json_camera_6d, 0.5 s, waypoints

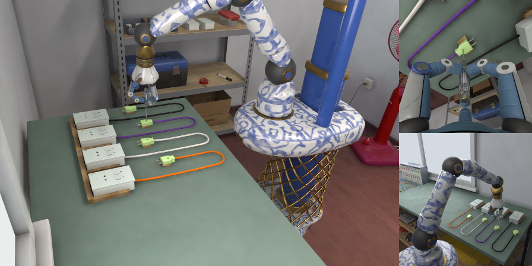R -195 -112 1246, -9 80 60, -72 -47 51, 8, tips 0 -13 132, 9 5 131, -11 5 131. Base. Camera 686, 5 -84 -54
{"arm": {"position": [-0.195, -0.112, 1.246], "rotation": [-0.689, 0.384, -0.615, -0.719, -0.467, 0.515], "gripper": 0.008, "thumb": [0.000, -0.013, 0.132], "index": [0.009, 0.005, 0.131], "middle": [-0.011, 0.005, 0.131]}, "base": [0.000, 0.000, 0.000]}

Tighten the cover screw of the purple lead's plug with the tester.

{"arm": {"position": [-0.195, -0.117, 1.242], "rotation": [-0.605, 0.424, -0.674, -0.790, -0.424, 0.444], "gripper": 0.000, "thumb": [-0.001, 0.002, 0.121], "index": [-0.001, -0.006, 0.121], "middle": [0.009, -0.010, 0.108]}, "base": [0.000, 0.000, 0.000]}
